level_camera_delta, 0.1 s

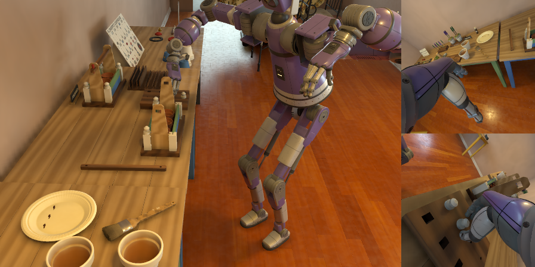R -135 802 1684, -29 95 -10, 30 -1 -95, 38, tips 15 20 124, 21 73 125, 4 74 125, -13 74 122. L 356 471 1036, 0 100 0, 83 0 55, 96, tips 15 12 123, 21 -106 124, 4 -106 125, -13 -107 122. Base. Camera 1663, 1 53 85, 100 -1 0

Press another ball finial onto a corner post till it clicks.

R501503501500500500499t500500500m500500500r500500500 L500500500 B500500500
